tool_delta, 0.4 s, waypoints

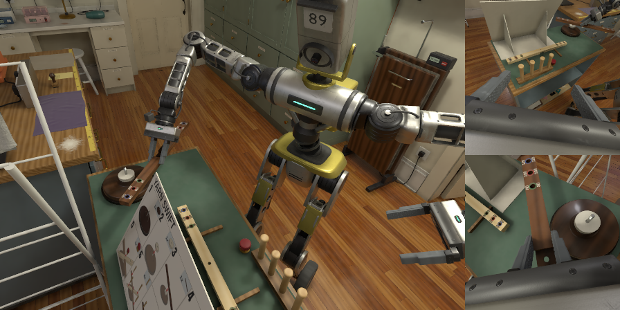R -233 645 752, -18 74 -64, -96 0 27, 31. L 382 498 363, -86 49 15, 21 7 97, 110. Base. Camera 783, 3 63 78, 100 -5 0

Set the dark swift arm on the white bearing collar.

R496566486464500539469 L500500500 B500500500
